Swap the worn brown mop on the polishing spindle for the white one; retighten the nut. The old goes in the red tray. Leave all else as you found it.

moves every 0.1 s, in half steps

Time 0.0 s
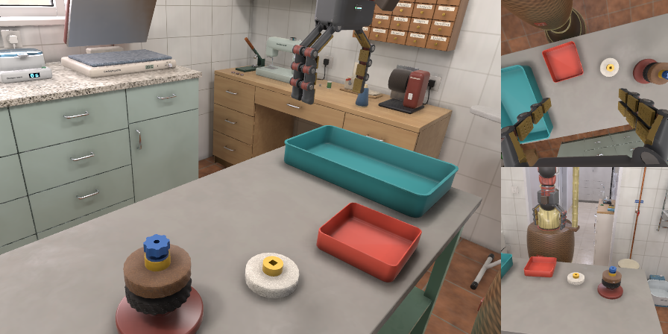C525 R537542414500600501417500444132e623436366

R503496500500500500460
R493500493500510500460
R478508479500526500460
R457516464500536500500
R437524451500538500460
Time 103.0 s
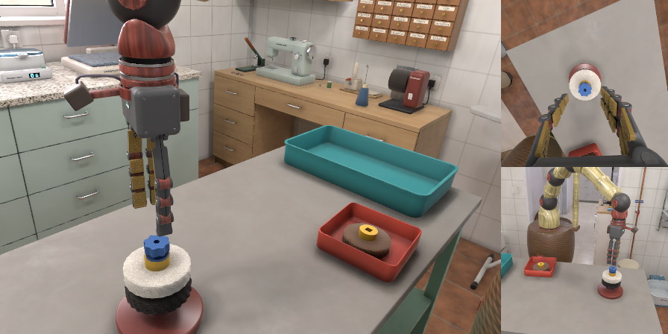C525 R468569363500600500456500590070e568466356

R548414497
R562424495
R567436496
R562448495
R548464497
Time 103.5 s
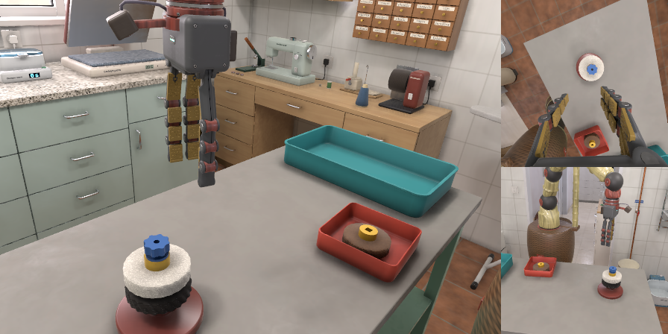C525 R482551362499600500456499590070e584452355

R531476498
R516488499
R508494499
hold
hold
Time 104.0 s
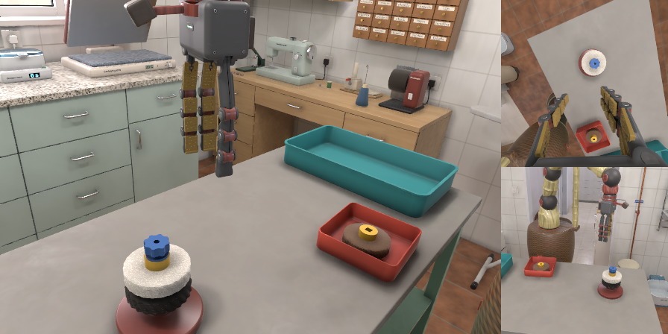C525 R486548362500600500456500590070e588450355

hold
hold
hold
hold
hold
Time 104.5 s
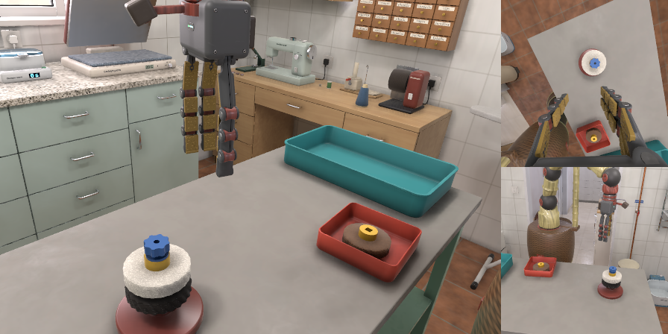C525 R486548362500600500455500590070e588450355

hold
hold
hold
hold
hold
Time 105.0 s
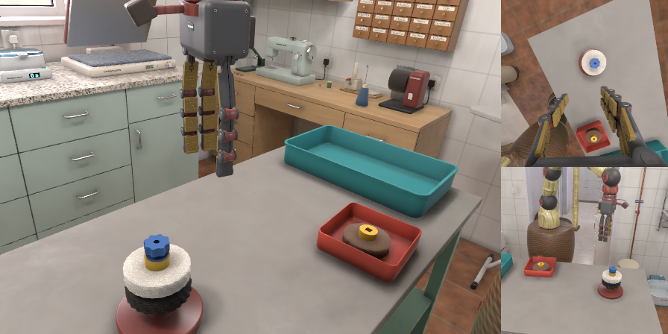C525 R486548362500600500455500590070e588450355

done
